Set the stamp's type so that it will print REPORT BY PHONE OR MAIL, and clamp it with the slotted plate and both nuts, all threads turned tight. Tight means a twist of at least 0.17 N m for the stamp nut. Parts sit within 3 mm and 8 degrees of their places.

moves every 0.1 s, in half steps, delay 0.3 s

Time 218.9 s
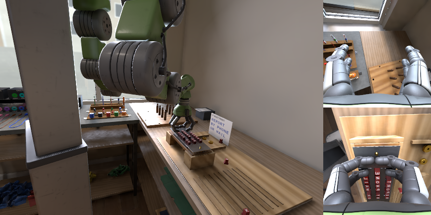C516 R531586434500600500593500536001t518488625i518504622m482526631r482473631e503518363 L448520557510562578596474508126t518574647i518426647m482426647r482574647e435535454

hold
hold
hold
hold
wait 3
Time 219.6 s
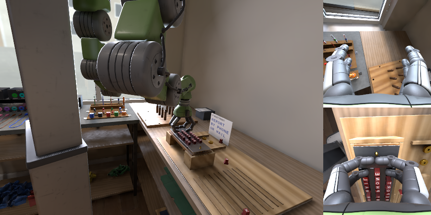C516 R531586434500600501593500536001t518488625i518504622m482526631r482473631e503519362 L448520557510562578596474508126t518574647i518426647m482426647r482574647e435535454

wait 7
Rt500500501m500475487r500525487
R500500497500498500500t500495502i500507503m500482491r500518491
Rt500487504i500518507m500495497r500506497e500512500 Le500498500
Rt500483505i500524508m500503500r500498500
Ri500520506m500505500r500497500
R499496499501502501500m500505500r500496500
Rt500498501m500503500
Rt500499500r500499500
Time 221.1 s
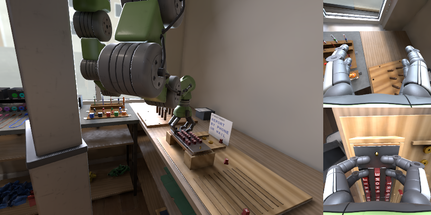C516 R531587434500600501593500537027t518476629i518519628m482527630r482473630e503521362 L448520557510562578596474508126t518574647i518426647m482426647r482574647e435535454

R500498497
R500496497
R500492497
R500490497
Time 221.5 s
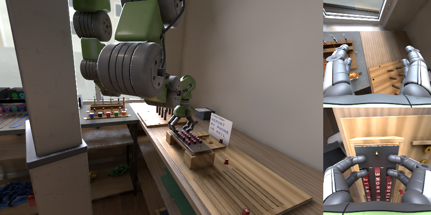C516 R531586434499600501593500536045t518469631i518531631m482531631r482469631e503521362 L448520557510562578596474508126t518574647i518426647m482426647r482574647e435535454

R500488497
R500486497
hold
hold
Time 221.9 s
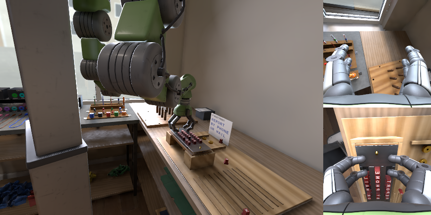C516 R531585434499600501593500536046t518469631i518531631m482531631r482469631e503520362 L448520557510562578596474508126t518574647i518426647m482426647r482574647e435535454

hold
R500492497t500507500i500494500m500494500r500506500
R500484497t500512500i500488500m500489500r500511500e500488500
R500474497t500509500i500492500m500491500r500508500e500474500 Le500498497
